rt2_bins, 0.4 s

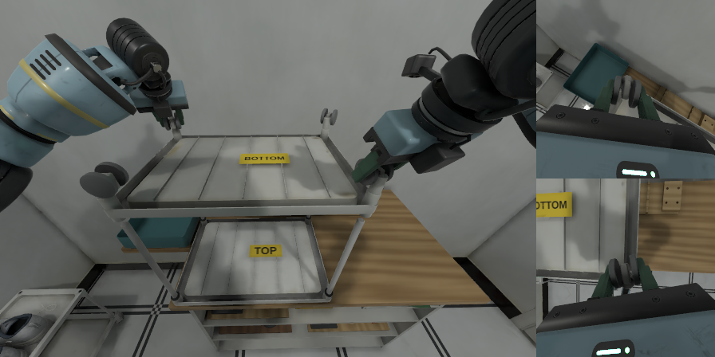R 376 -160 461, 44 14 -88, 31 -95 0, 38. L 607 305 468, 57 25 -78, 41 -91 0, 38. Base. Head 3 36. Camera 110 4 632, 81 4 -58, 5 -100 0

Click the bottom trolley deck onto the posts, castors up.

0 127 128 115 128 129 127 190 128 127 116 128 128 127 255 128 128 128 128 128
